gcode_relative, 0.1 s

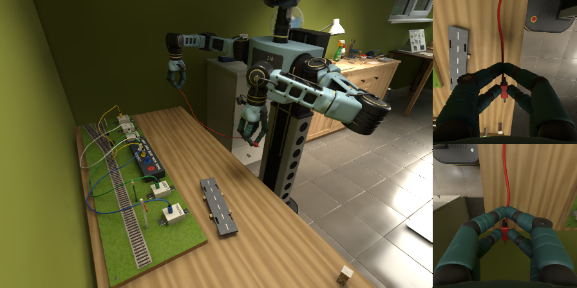R 395 -344 192, 1 1 -100, 100 2 1, 0, tips 19 -3 131, 19 6 132, -19 10 130, -19 -11 130. L 374 269 194, 0 -1 -100, -100 -4 0, 0, tips 19 3 131, 19 -6 132, -19 -11 130, -19 10 130. Base. Camera 818 783 605, -43 -72 -55, -87 50 3

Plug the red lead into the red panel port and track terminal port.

T1 G91 G1 X20.9 Y2.3 Z3.6 A3.8 B-2.6 C-2.5 S0.0
T2 G91 G1 X21.1 Y-1.9 Z3.5 A-4.7 B-2.2 C2.5 S0.1
